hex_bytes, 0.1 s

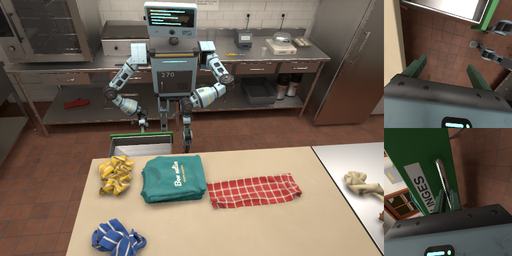R -349 1289 1330, 12 40 -91, -4 91 40, 12. L -10 1101 1226, 0 100 -1, -10 1 99, 97. Base. Camera 2004, 2 67 75, 100 -3 0

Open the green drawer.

7FB80D7E3800800800FFF8008008008008008001D5800800800
